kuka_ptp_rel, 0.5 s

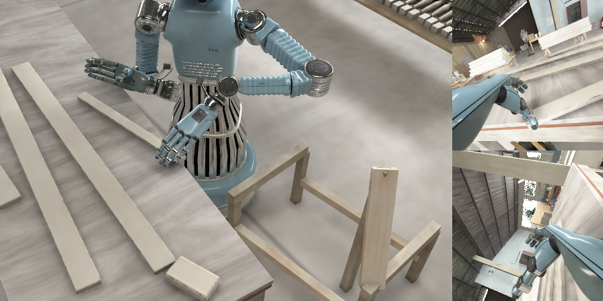R joints 1 12 -30 138 64 98 -15, 334 -306 911, 79 -39 47, -47 -88 5, 108, tips 16 23 126, 25 155 127, 7 155 127, -11 156 122, -28 156 103. L joints 81 66 -61 126 50 -50 67, 554 -15 815, -11 -25 -96, -86 51 -4, 103, tips 16 -52 128, 26 -171 120, 7 -172 126, -13 -175 116, -32 -164 95. Torso joints 197. Camera 1789 259 2022, -71 -7 -70, -12 99 3

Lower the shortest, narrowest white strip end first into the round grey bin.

L: PTP_REL {A1 3.11, A2 -2.20, A3 -1.02, A4 -2.34, A5 4.53, A6 -1.67, A7 -3.99}
L: GRIP(102.1)
